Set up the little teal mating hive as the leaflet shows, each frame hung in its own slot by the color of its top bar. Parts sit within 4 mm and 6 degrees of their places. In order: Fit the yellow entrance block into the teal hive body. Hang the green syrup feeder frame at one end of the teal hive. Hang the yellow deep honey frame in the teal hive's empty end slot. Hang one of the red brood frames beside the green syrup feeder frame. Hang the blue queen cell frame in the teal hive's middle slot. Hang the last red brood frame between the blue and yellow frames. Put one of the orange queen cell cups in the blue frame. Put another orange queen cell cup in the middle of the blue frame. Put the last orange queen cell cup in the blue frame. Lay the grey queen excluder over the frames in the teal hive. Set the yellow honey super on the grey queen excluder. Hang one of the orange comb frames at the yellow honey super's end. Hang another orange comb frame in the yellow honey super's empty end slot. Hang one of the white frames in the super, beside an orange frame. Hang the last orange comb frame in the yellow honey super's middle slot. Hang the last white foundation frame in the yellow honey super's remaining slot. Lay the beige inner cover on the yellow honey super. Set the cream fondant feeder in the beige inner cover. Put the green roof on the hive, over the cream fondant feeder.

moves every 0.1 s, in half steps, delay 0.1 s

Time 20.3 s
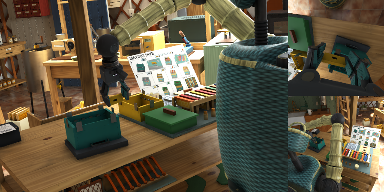C516 R460604621499597526411511456069e557509667

R434560451e427550458
R449566471e444544468
R469568492e463538487
R485556506e478528499
R494540511e489520505
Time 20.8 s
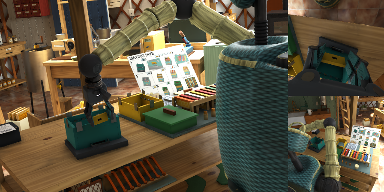C516 R445619609499597526411511457069e539522658

R499520506
R500506502
hold
hold
hold
hold
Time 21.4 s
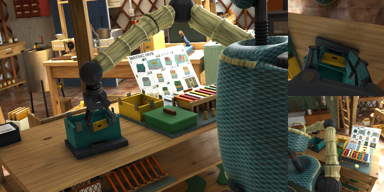C516 R444625611499597526411510456069e538525659

hold
R501516510
R499532520
R495546526e490524513
R488552527e486530514
R489548523e487526508
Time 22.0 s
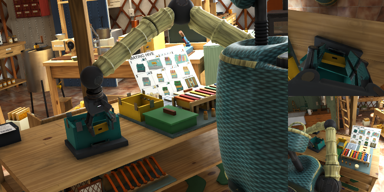C516 R444631614499597526411510456069e537528661

R492538515e489522505
R497526508e492516503
R497516506e494510501
R496510501
R494506501
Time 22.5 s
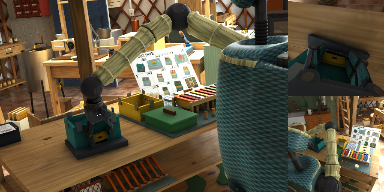C516 R442640618499597526411510456069e534533662

R496508501499500508500
R500510502494500513500
R503510504490500513500
R503512504489500507500
R504510503492500501500
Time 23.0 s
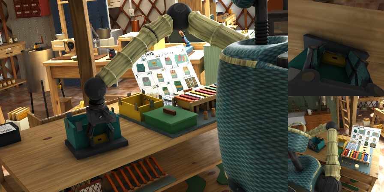C516 R441643618492597522410502456069e536533665

R502508502494500499500
hold
hold
R500500500500500498511
hold
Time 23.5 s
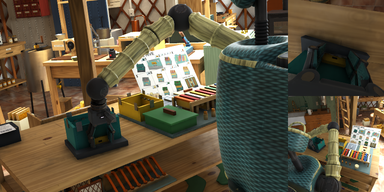C516 R442644618491598517410500456069e537535668

hold
R500500500
R500496498e501506506
R503484494
R505468491
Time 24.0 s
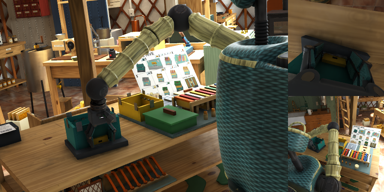C516 R442644618492598518410500456080e537535669

R506458487
R506454489e512478500
R503444494e518478504
R504428503e524470503
R517414510498500500500e537460511
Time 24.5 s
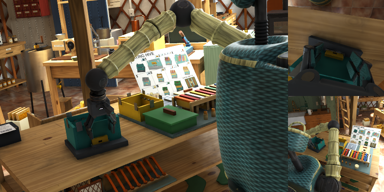C516 R443633616492598518410500456080e540530668

R531412524498500500460e551456525
R553434545498498500460e565462545
R571462560498498498460e575472560
R580482567496498497462e578482567
R582496567496498497500e580490567
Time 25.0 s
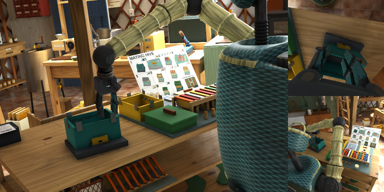C516 R454614625491598516411500455039e555519677

R584502569497498496500e582494565
R583502571499498496500e585496562
R583502571498498498500e587500560
R584504569496498497500e589504558
R584504569497498496500e592506554
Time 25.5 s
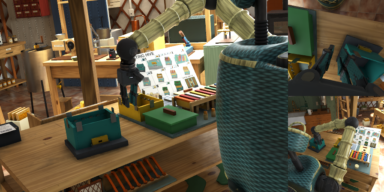C516 R476613644492599513412499453022e578517695

R584504569497496496500e592508550
R584504568e595512547
R584504569499498496500e597514543
R584504569497498496500e600518539
R582504569497498496500e602520538
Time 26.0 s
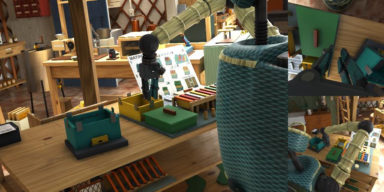C516 R499614663494599510413500450022e605520709

R582504569498496498500e603524532
R582504569498496498500e603526528
R584504569497498496500e604528524
R584504568497498496500e603530518
R582504567e603532514
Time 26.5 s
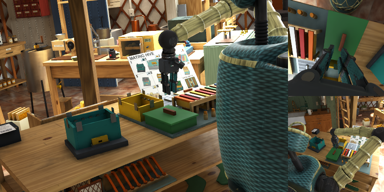C516 R521615682495600507415500448022e633527717

R582504569498498498500e602534507
R582504569499496496500e600534503
R582504569499496496500e597540501
R580502569498498498500e595540496
R582504569496498497500e594542492
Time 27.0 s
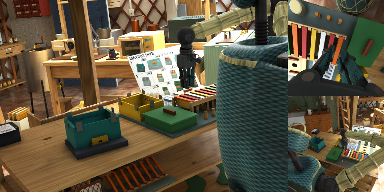C516 R543616701497600505416500445022e662537720

R582504569497498496500e588544489
R582504569499496496500e582544487
R580504569e579546484
R578506567498498498500
R569512557499498496500
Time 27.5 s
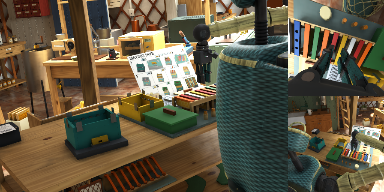C516 R566617720498600502418499443022e687550716

R556518548499498496500
R534522531
R516522516
R505512507
hold
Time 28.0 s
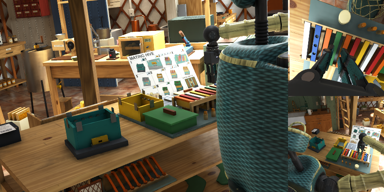C516 R579622731500600500418500442022e698557713

hold
hold
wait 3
R500518500
R502536502e501518504
R502540502
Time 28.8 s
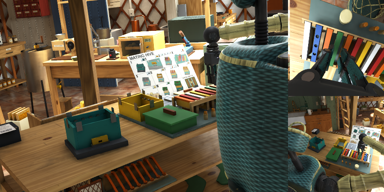C516 R579624732500600500418500442022e698558714

R502532500
R500524498
R498518498
R498510498
hold
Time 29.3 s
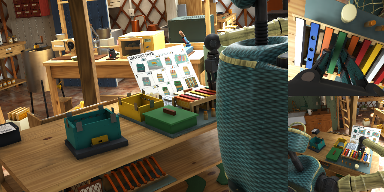C516 R579632732500600500418500442022e698561714

hold
R498498500500500500487
hold
hold
R500500498
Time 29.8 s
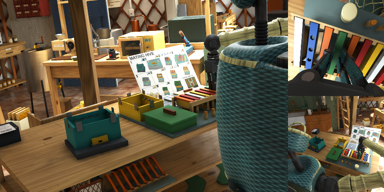C516 R579633732500600500418500442017e698561715

hold
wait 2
R500476500
R500448500
R498422498e503480492
R494406497e499474494
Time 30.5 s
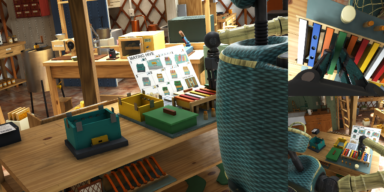C516 R580628732500600500418500442017e698559714

R479406489e484464498
R460418479500502500500
R436446463
R416468451498502502500e427448517
R406484445498504502500e419454520
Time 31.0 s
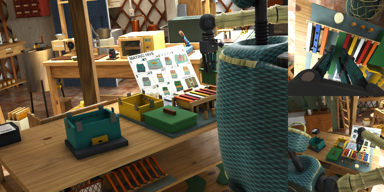C516 R571606727500600500418500443017e691548714

R406492447498504502500e415458517
R408494448497502504500e414460513
R406492445497502504500e414464511
R406492445497504504500e410466508
R406494445e408468506
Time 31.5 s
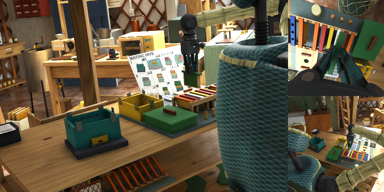C516 R546603713499600498417498445017e667536718

R406494445497502504500e407470502
R406494447497502504500e407472500
R406492447497504504500e406476496
R406492445e406478492
R408494446497502504500e407482490
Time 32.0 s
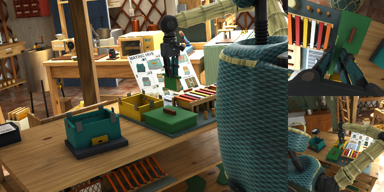C516 R521601698497600497415496447017e641527718

R406492447497504504500e407484488
R406494447497504504500e405486484
R406494447e406490480
R406492447497502504500e408492476
R406492447497504504500e409494474
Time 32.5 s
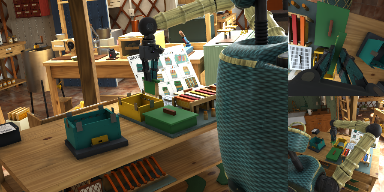C516 R496599683496600495414494450017e614523713

R408494448e409496472
R406494447497502504500e409498468
R406494447497502504500e412502466
R406494447499504504500e412506462
R406496447499504504500e413508458
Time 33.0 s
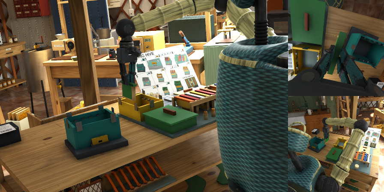C516 R470597668494600492413491452017e589522704

R406498447497502504500e413510456
R406498447497502504500e415512455
R406500447499504504500e416516451
R406500447499504504500e416518447
R406500447e418522445
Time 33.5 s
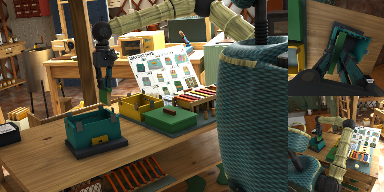C516 R445597653492599491412489455017e565525691

R408502450499502504500e421526443
R410506452499502504500e425528440
R423516458497502504500e434530447
R438524466e449530459
R462526481499502504500e469524478
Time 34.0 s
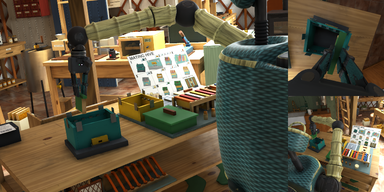C516 R421598639491599490411487456017e543532675

R483524494e487516494
R496516501
hold
hold
hold
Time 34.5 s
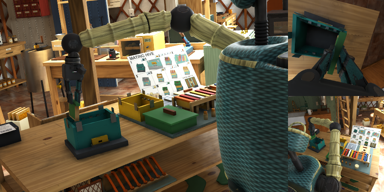C516 R416604637489599489411486457017e539536672

hold
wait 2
R503498492
R504500486
R503500490
hold
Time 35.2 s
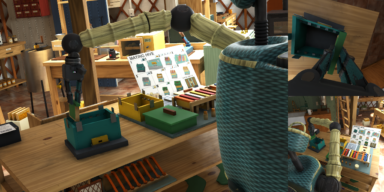C516 R417604635489599489411486457017e539536672

R500498500
hold
hold
hold
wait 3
R500508500500498500500
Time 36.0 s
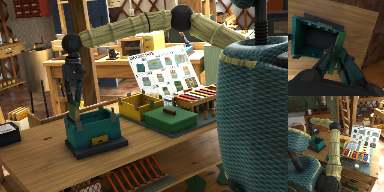C516 R417603635489599489411486457017e539536672

R500520500
R502536498
R502546498e495518509
R503552496e493522509
R501552496e493522507
